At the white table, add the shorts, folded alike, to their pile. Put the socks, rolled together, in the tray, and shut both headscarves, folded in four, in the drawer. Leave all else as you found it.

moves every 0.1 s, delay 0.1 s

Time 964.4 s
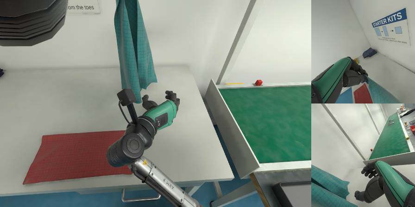C547 R505578332483534592598500518055t515512624i521582625m504582626r488582622l472585610e549605244 L480511364472593521595530493000t517453625i522444627m503455624r488453621l473451610e475499282 E494541

hold
hold
hold
hold
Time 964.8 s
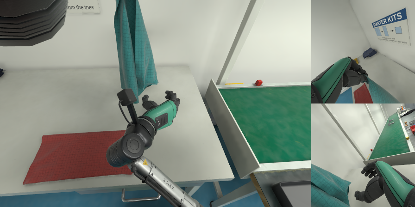C547 R505578332483534592598500518055t515512624i521582625m504582626r488582622l472585610e549605244 L480511364472593521595530493000t517453625i522444627m503455624r488453621l473451610e475499282 E494541

hold
hold
hold
hold
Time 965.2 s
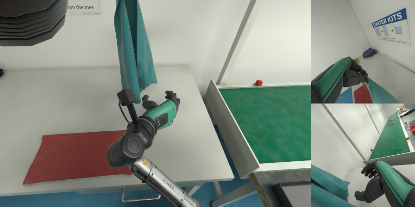C547 R505578332483534592598500518055t515512624i521582625m504582626r488582622l472585610e549605244 L480511364472593521595530493000t517453625i522444627m503455624r488453621l473451610e475499282 E494541

hold
hold
hold
hold
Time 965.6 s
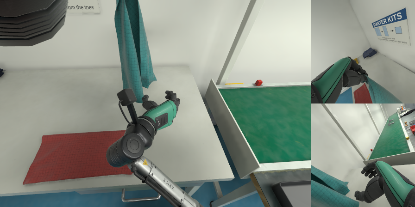C547 R505578332483534592598500518055t515512624i521582625m504582626r488582622l472585610e549605244 L480511364472593521595530493000t517453625i522444627m503455624r488453621l473451610e475499282 E494541

hold
hold
hold
hold
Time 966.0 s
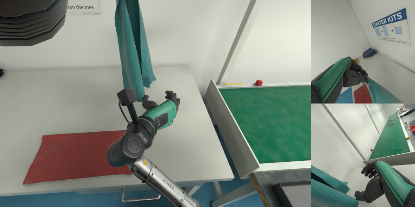C547 R505578332483534592598500518055t515512624i521582625m504582626r488582622l472585610e549605244 L480511364472593521595530493000t517453625i522444627m503455624r488453621l473451610e475499282 E494541

hold
hold
hold
hold
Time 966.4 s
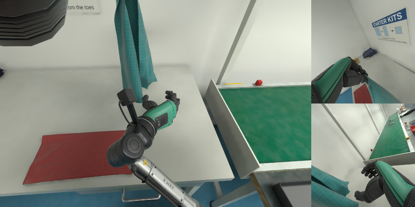C547 R505578332483534592598500518055t515512624i521582625m504582626r488582622l472585610e549605244 L480511364472593521595530493000t517453625i522444627m503455624r488453621l473451610e475499282 E494541

hold
hold
hold
hold
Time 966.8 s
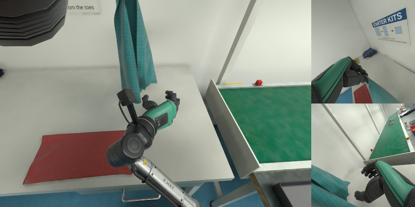C547 R505578332483534592598500518055t515512624i521582625m504582626r488582622l472585610e549605244 L480511364472593521595530493000t517453625i522444627m503455624r488453621l473451610e475499282 E494541

hold
hold
R501500500500499500500 L498499500499504501500
R502500501500497501500 L498498500498508502500
R504501501501495501500 L497496500498511502500
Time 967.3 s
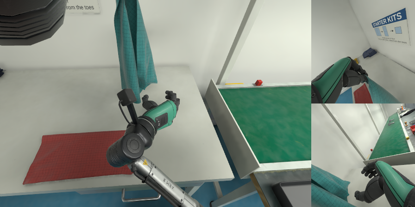C547 R505578332482534592598500519055t515512624i521582625m504582626r488582622l472585610e549605244 L480511364472593521595531491000t517453625i522444627m503455624r488453621l473451610e474498282 E494541

R505501502502494501500 L498497500498512503500
R506501502502494501500 L498496500498513503500e473486499
R506501502502494502500 L499497500498514503500e471490501
R505501502502494502500e520499501 L498496501498514503500
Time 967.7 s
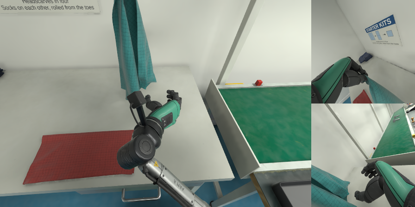C547 R506578333475532591597501526055t515512624i521582625m504582626r488582622l472585610e555606243 L479510364471593523591534475000t516453624i522445627m503455624r488453621l473451610e464490281 E494541

R505501502501494502500e523499504 L497497501499514504500e473495501
R505501502501493501500 L497496501499515504500
R506501503502493501500 L498497501499516504500
R506501503502494501500 L497496500499516504500
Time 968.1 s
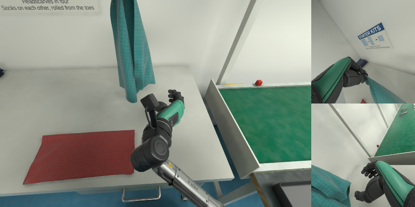C547 R508579334466529589594503535055t515512624i521582625m504582626r488582622l472585610e563606243 L478508365472592528582538457000t516453624i522445627m503455624r488453621l473451610e452488281 E494541

R505500502502494502500 L497497499499516504500
R505501502501494502500 L497497500500517504500
R505501502501493502500 L497496500500517504500
R506501502502493501500 L497496500500517504500
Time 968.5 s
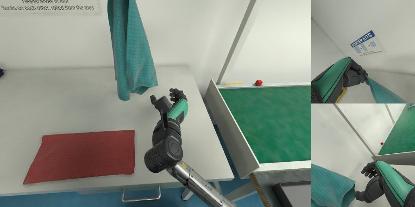C547 R510579335458526587590504543055t515512624i521582625m504582626r488582622l472585610e570605242 L477507365473590533568542440000t516452624i522445627m503455625r488453621l473451610e442485279 E494541

R506501502502494501500 L497497500500518503500
R506501502502494501500 L497497500501518503500e469505496
R505501503502494502500 L496496500501518503500
R505501503502494502500 L496497500501519503500
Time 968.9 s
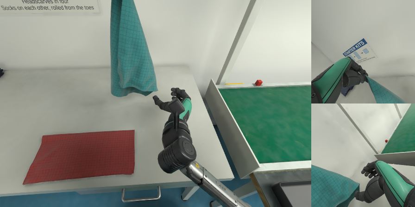C547 R512579336450523583586504551055t515512624i521582625m504582626r488582622l472585610e578603241 L476506365478589540549546426000t515452624i522445627m503455625r488453621l473451610e431484277 E494541

R505501503502494502500 L497496499501519502500
R505501502501493501500 L497497499501519501500
R505501502501493501500e522489500 L497496499501520501500
R506501503502494501500e521489501 L496497500501520501500
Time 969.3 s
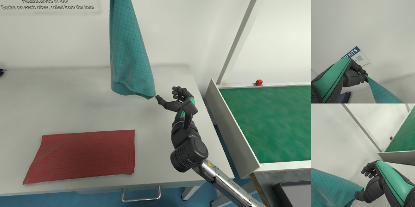C547 R513580337442520579581505559055t515512624i521582625m504582626r488582622l472585610e585600240 L475504365486588546527548417000t515452624i522445627m503455625r488453621l473451610e419487274 E494541

R506501503502494502500 L496497499501520501500
R505501503502494502500 L497498499501520500500
R505500502502493502500 L497497499501520500500
R505501503502493501500 L497497500500520500500
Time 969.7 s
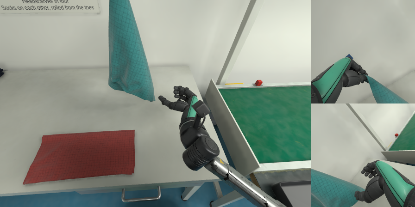C547 R515580338435517574575505566055t515512624i521582625m504582626r488582622l472585610e593596240 L474503365498587550502550413000t515451624i522445627m503455625r488453621l473451610e408492271 E494541

R505501502501494501500 L497498500500521500500e481512492
R506501503501494501500 L497497499500521499500
R506501502502494502500e511492494 L497497499500520499500
R506501503502494502500e508495492 L497497499500520500500
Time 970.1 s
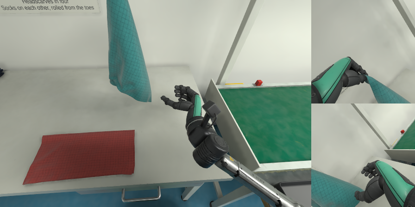C547 R517581339428514568569505572055t515512624i521582625m504582626r488582622l472585610e600592239 L474502365512586549478551417000t515451624i522445627m503455625r488453621l473451610e400497268 E494541

R505501503502494502500e506496492 L498497500500520500500
R505501503502493501500e507495493 L498498500500519499500
R505501503501493501500e507494493 L498498500501519499500
R505501503501494501500e506495494 L497498499501519500500
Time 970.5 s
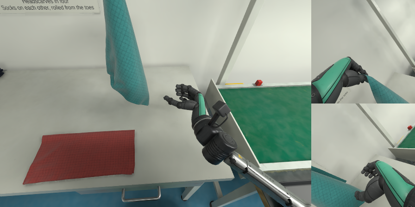C547 R519581340422511561562504578055t515512624i521582625m504582626r488582622l472585610e603590236 L473501365526586544457551425000t515451624i522445627m503455625r488453621l473451610e397503268 E494541

R505500503502494502500e505495495 L498497499501519500500
R505502503502494502500e505497495 L498498499500519500500
R506502503502494502500e504497495 L499498499500518500500
R505501503502494501500e504497496 L499497499500518500500
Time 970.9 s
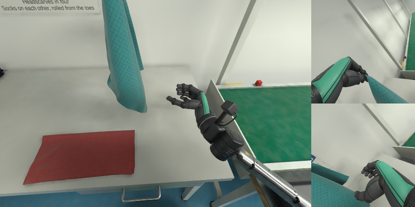C547 R521581341416508554555504584055t515512624i521582625m504582626r488582622l472585610e605588234 L473500365536585538440552439000t514451624i522445627m503454625r488453621l473451610e396509272 E494541

R505501503502493501500e503497497 L499497499500517500500
R505501503502493501500e503497498 L498498499500517499500
R505501503501494502500e504497499 L499498499500516499500
R505501503501494502500e504497501 L499498499500516500500
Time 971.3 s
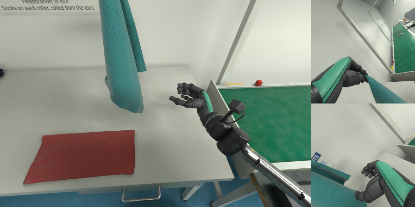C547 R522582342411505546546502589055t515512624i521582625m504582626r488582622l472585610e606587233 L472499364544585528428553455000t514451624i522446627m502454625r488453621l473451610e400512277 E494541

R505501503502494502500e504497501 L499498499500515500500
R506501503502494501500e504496502 L500498500500514500500
R505500503502494501500 L500498500500513500500
R504501503501495501500 L500499499500513500500
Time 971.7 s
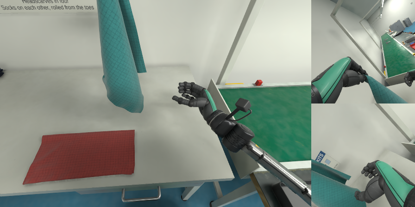C547 R524582343408502539539501592055t515512624i521582625m504582626r488582622l472585610e608585233 L472499363550585519420553471000t514450624i522446627m502453626r488453621l473451610e407513282 E494541

R503500502501496501500 L499499499500512500500
hold
L500499499500503500500
L500499499
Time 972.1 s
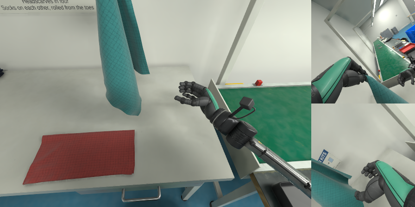C547 R525582343406500533533500594055t515512624i521582625m504582626r488582622l472585610e609584234 L472498363552585511417553483000t514450624i522446627m502453626r488453621l473451610e414512286 E494541

hold
hold
hold
hold
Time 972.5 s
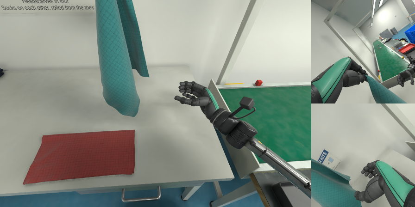C547 R525582343406500533533500594055t515512624i521582625m504582626r488582622l472585610e609584235 L472498363552585511417553484000t513450624i522446627m502453626r488453621l473451610e415512287 E494541

hold
hold
hold
hold
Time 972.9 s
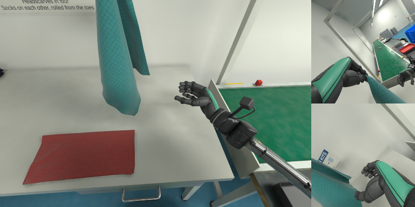C547 R525582343406500534534500594055t515512624i521582625m504582626r488582622l472585610e609584235 L472498363552585511417553484000t513450624i522446627m502453626r488453621l473451610e415512286 E494541

hold
hold
hold
hold
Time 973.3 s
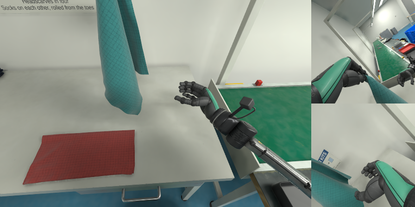C547 R525582343406500534534500594055t515512624i521582625m504582626r488582622l472585610e609584235 L472498363552585511417553484000t513450624i522446627m502453626r488453621l473451610e415512286 E494541

hold
hold
hold
hold
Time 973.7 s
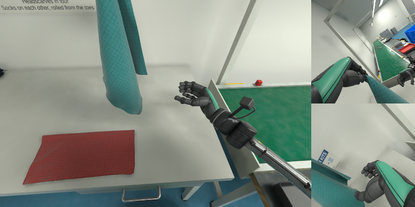C547 R525582343406500534534500594055t515512624i521582625m504582626r488582622l472585610e609584235 L472498363552585511417553484000t513450624i522446627m502453626r488453621l473451610e415512286 E494541

hold
hold
hold
hold
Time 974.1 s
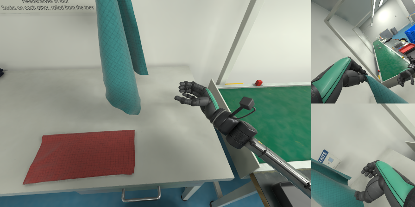C547 R525582343406500534534500594055t515512624i521582625m504582626r488582622l472585610e609584235 L472498363552585511417553484000t513450624i522446627m502453626r488453621l473451610e415512286 E494541

hold
hold
hold
hold
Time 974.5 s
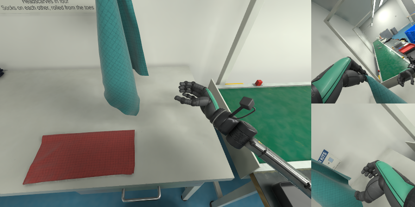C547 R525582343406500534534500594055t515512624i521582625m504582626r488582622l472585610e609584235 L472498363552585511417553484000t513450624i522446627m502453626r488453621l473451610e415512286 E494541

hold
hold
hold
hold
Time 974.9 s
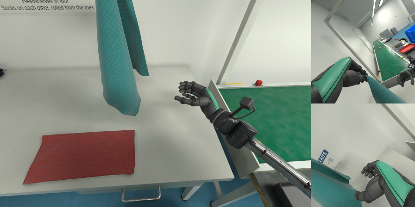C547 R525582343406500534534500594055t515512624i521582625m504582626r488582622l472585610e609584235 L472498363552585511417553484000t513450624i522446627m502453626r488453621l473451610e415512286 E494541

hold
hold
hold
hold
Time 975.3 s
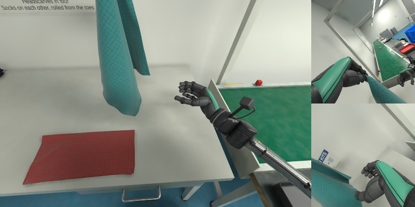C547 R525582343406500534534500594055t515512624i521582625m504582626r488582622l472585610e609584235 L472498363552585511417553484000t513450624i522446627m502453626r488453621l473451610e415512286 E494541

hold
hold
hold
hold
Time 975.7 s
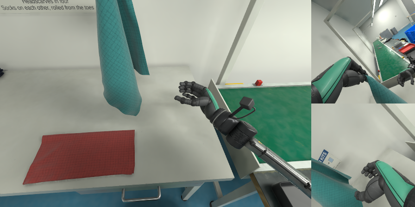C547 R525582343406500534534500594055t515512624i521582625m504582626r488582622l472585610e609584235 L472498363552585511417553484000t513450624i522446627m502453626r488453621l473451610e415512286 E494541

hold
hold
hold
hold
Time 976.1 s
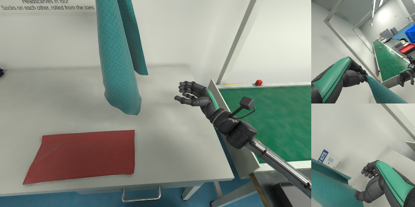C547 R525582343406500534534500594055t515512624i521582625m504582626r488582622l472585610e609584235 L472498363552585511417553484000t513450624i522446627m502453626r488453621l473451610e415512286 E494541

hold
hold
hold
hold
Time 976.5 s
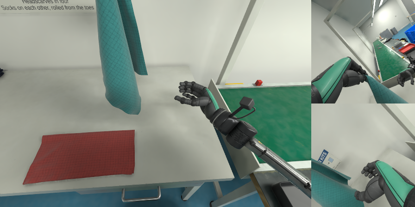C547 R525582343406500534534500594055t515512624i521582625m504582626r488582622l472585610e609584235 L472498363552585511417553484000t513450624i522446627m502453626r488453621l473451610e415512286 E494541

hold
R497499505500498500500t500501500i500499500m500499500r500499500
R492498511500495500500t500505500i500495500m500495500r500495500l500496500
R487497520500492500500m500495500
R483496525500491500500t500505500i500495500m500495500r500495500l500496500
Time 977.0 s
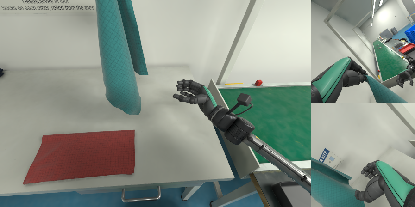C547 R523582346404500529529500596050t515514625i521579625m504579626r488579622l472582610e610583238 L472498363552585511417553484000t513450624i522446627m502453626r488453621l473451610e415512287 E494541

R482496528500490500500i500498500m500499500l500497500
R482496528500490500500t500512498i500494499m500497499
R482495528500490499500t500502500i500499500m500499500
R481495527500490499500t500499500
